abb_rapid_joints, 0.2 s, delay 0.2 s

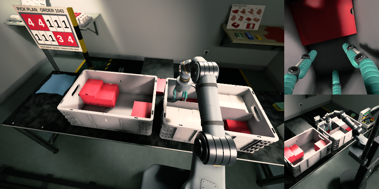R joints 12 -20 61 69 -22 60 -125, 679 6 110, 0 -8 -100, -86 -50 4, 74. Torso joints 740. Base. Head 10 49. Camera 17 183 871, 65 12 -75, 17 -98 0
MoveAbsJ [12.4,-20.1,60.8,68.9,-21.8,59.9,-125.0], vmax, fine, tool0;
g_MoveTo 73.7;
Set_torso [739.5];
Set_base [0.0,0.0,0.0];
Set_head [10.0,48.6];

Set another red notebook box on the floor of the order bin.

MoveAbsJ [14.1,-20.1,68.7,67.4,-14.0,50.7,-127.0], vmax, fine, tool0;
